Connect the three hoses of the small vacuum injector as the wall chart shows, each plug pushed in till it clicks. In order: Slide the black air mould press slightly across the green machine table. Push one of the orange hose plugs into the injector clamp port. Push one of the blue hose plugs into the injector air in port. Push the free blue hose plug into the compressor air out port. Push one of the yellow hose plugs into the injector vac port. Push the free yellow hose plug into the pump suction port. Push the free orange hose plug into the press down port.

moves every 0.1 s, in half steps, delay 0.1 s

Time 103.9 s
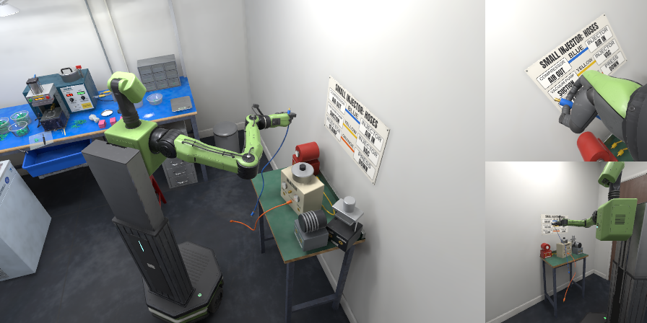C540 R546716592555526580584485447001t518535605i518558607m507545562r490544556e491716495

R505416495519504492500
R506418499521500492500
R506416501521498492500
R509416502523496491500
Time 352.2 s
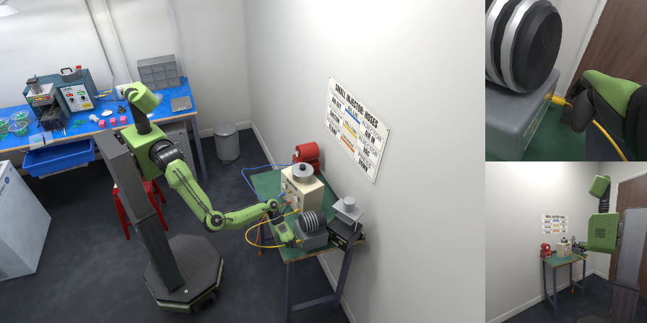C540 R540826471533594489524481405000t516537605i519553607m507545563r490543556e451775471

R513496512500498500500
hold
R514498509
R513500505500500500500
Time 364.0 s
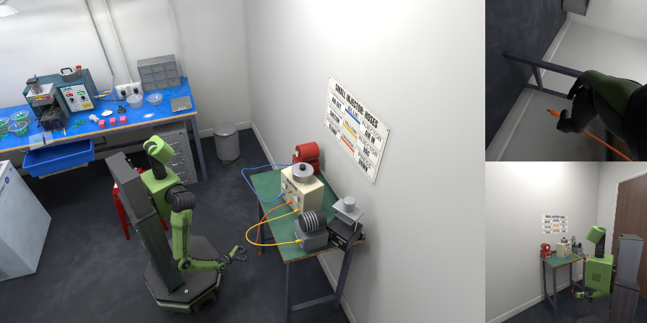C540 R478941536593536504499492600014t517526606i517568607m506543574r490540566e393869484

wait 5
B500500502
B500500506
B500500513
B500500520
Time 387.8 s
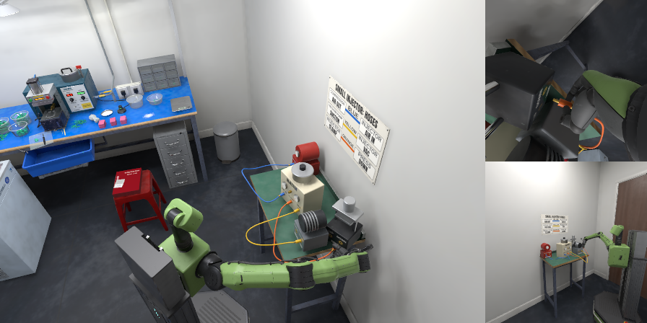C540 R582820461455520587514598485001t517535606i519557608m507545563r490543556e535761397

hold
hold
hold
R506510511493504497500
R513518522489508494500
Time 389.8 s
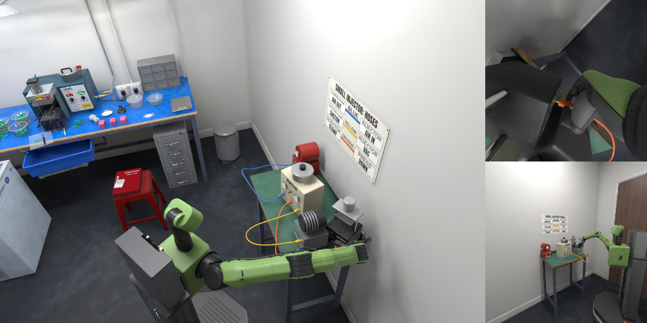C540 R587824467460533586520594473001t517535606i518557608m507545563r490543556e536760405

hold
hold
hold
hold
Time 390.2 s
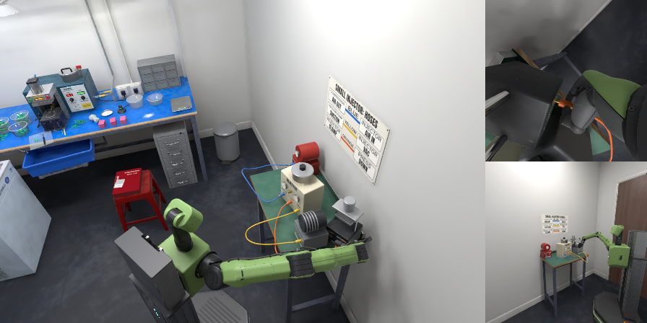C540 R588824467461533586520594473001t517535606i518557608m507545563r490543556e536760406

hold
R502500502500502500500
R505500503500504500500
R505498503496500501500
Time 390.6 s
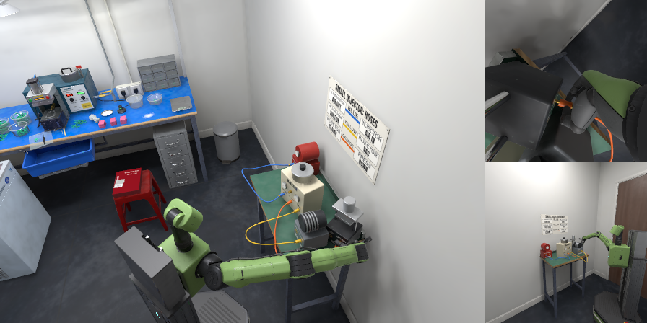C540 R588824467461533586520594473001t516535606i518557608m507545563r490543556e536760406

R505496503492496500500
R505498503
R503498503500502498500
hold
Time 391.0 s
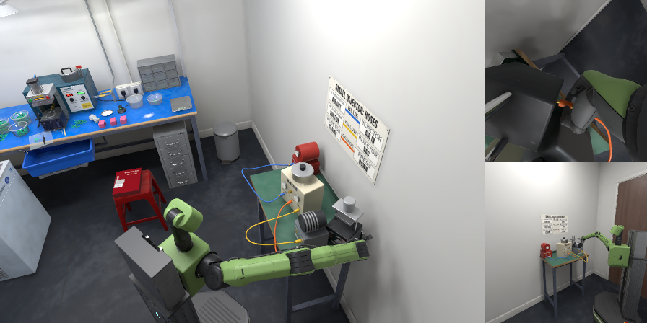C540 R588824467460536584520593470001t516535606i518557608m507545563r490543556e536760409

hold
hold
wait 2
R505498503496502501500t506524484i506476482
R505498505493506504500t507525483i506476481
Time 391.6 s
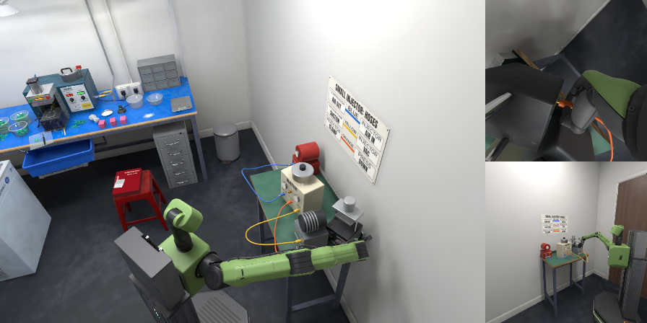C540 R588824467461535585520593470001t516535606i518557608m507545563r490543556e536759408

R508498507491506504500
R510498508493504504500
R510498508495506503500
R510500508494506501500t505525483
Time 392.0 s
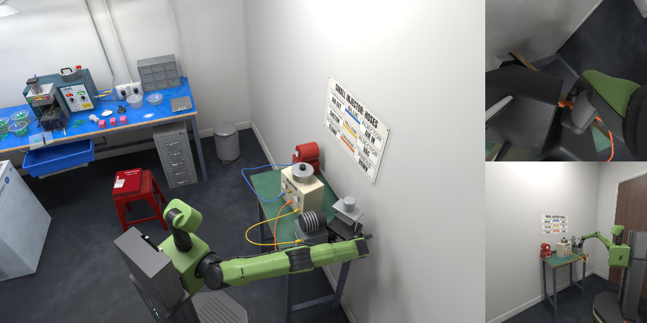C540 R589824468463539585516592465001t516535606i518557608m507545563r490543556e536759411

R509500506491502504500
R509498504488498502500
hold
R506498507500500498500
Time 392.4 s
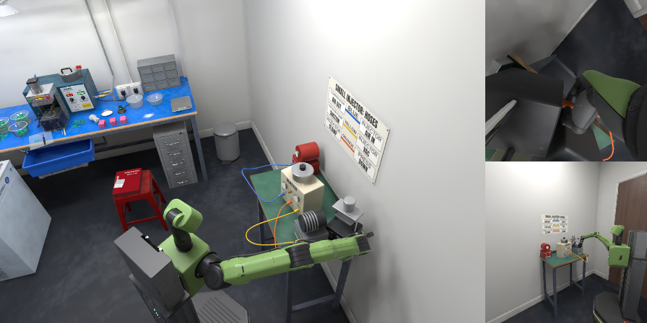C540 R590824469463543582513590459001t514535606i518558608m507545563r490543556e537760416

R506498507502502498500
hold
R505498505
hold
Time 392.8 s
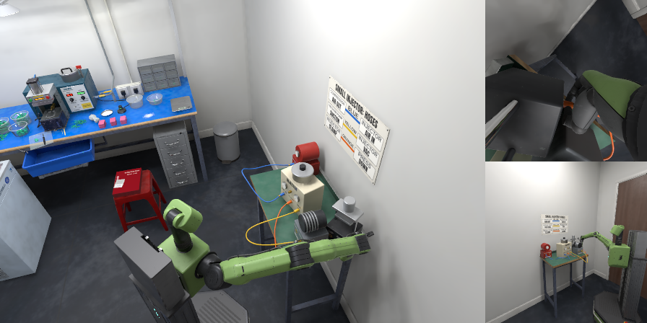C540 R590824469464543583513590459001t513536605i518558608m507545563r490543556e536760415

hold
R503500503503498497500
R500500502507496494500
R498500498511494494500
R498502498511494494500
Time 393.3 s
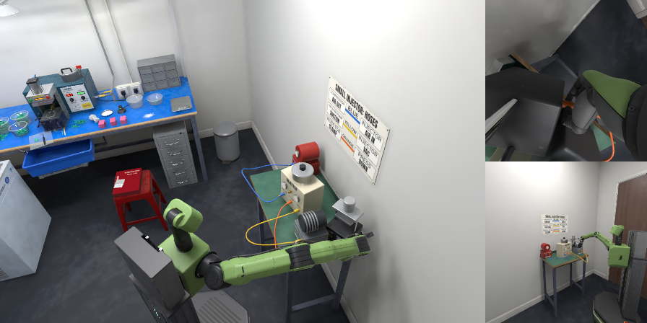C540 R590824469464540584515592463001t514535606i518558608m507545563r490543556e536760413

R498500498
R498500500
hold
hold
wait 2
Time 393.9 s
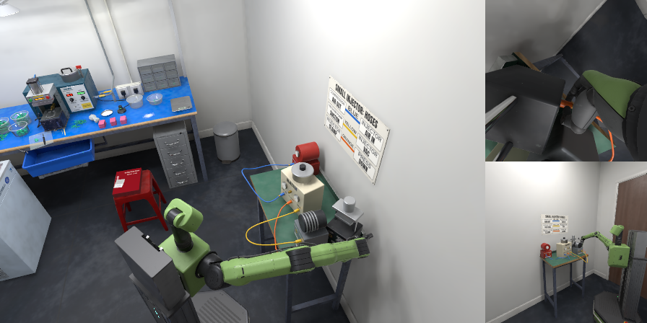C540 R589824468463538585518592466001t516535606i519557608m507545563r490543556e536759411

Rt505519488i504481487
Rt502507496i502492496
R500500502t500499500i500501500
R500500502t499498500i499502500
Rt499496501i499502500
Rt500496500i499503500
R498500500502500500500t501491501i499509499m500499505r500498504
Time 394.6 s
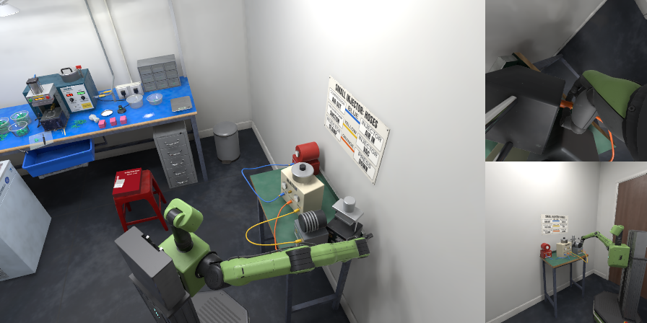C540 R590824468463538585518592466006t515532607i518560609m507545563r490543556e536759411

Rt501494500i499508499m500499506r500497506
Rt502498499i500504499m500500506r500498507
Rt501501499m500500506r500499506
R502498500t501501500m500500505r500500504
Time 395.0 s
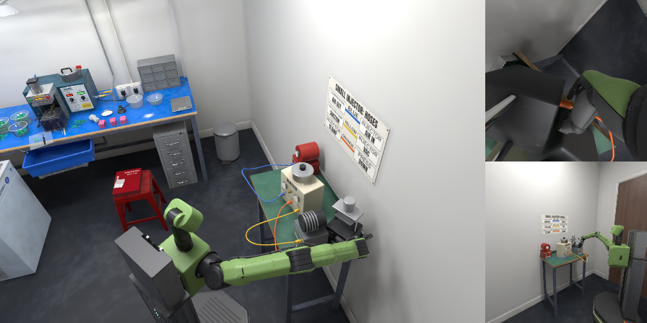C540 R589824468463537585518593467015t517526606i517568608m507544569r490540563e536759410

R508494490
R516490478m500500502
R519488474
R516484470
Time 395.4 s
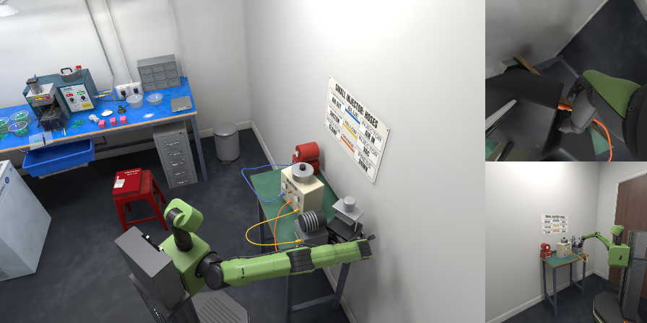C540 R592822465463538585518593467015t517526607i518568607m507544574r490540566e536760410

R504474460506498507500
R491464447509496512500
R478462443514494517500
R468466445516492519500
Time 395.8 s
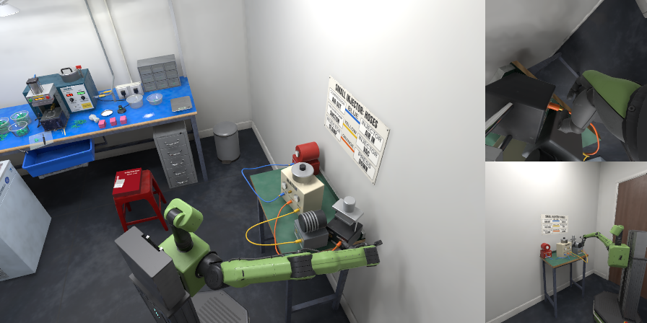C540 R592816456460531586513595471014t517526607i518568607m507544574r490540566e537762406

R463470449519490521500
R461472451519490521500
R459472451518488519500
R461474451520488518500
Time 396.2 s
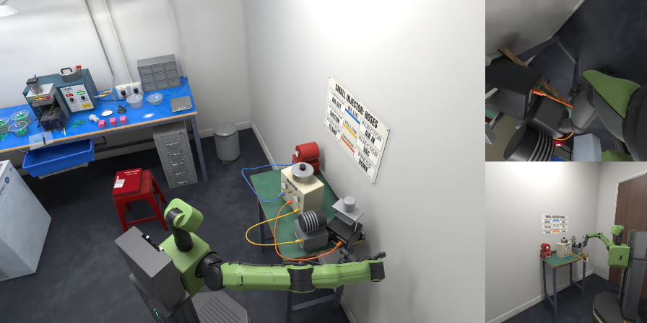C540 R584809445451513586500599485014t517526607i518568607m507544574r490540566e535764395

R461476453520488516500
R462478457520488516500
R476486472512492510500
hold
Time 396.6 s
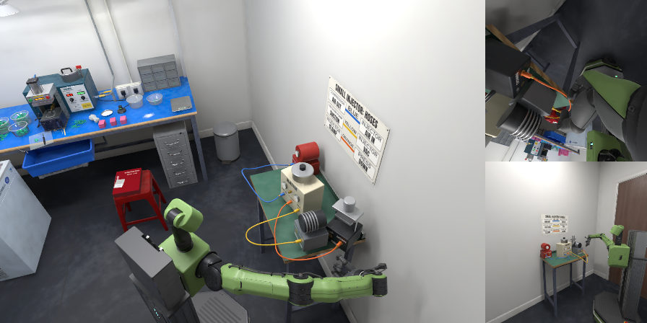C540 R576803435444495583489599498014t517526607i518568607m507544574r490540566e534768386

hold
hold
hold
hold
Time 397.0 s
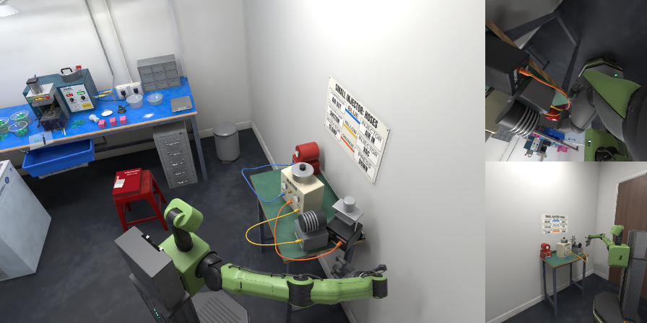C540 R576803435443495582489599499014t517526607i518568607m507544574r490540566e533768385

hold
hold
hold
hold
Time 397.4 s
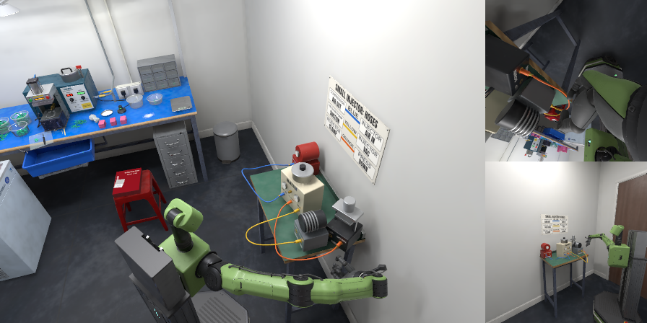C540 R576803435443495582489599499014t517526607i518568607m507544574r490540566e533768385

hold
hold
hold
hold
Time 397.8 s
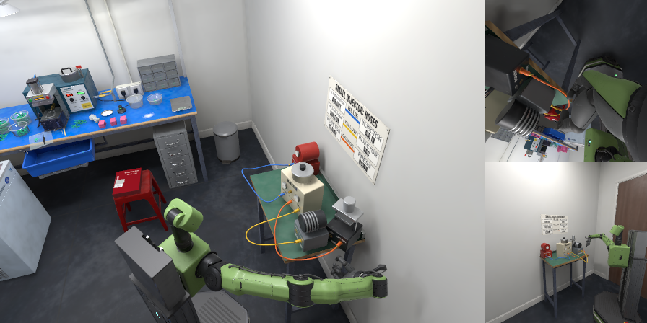C540 R576803435443495582489599499014t517526607i518568607m507544574r490540566e533768385

done
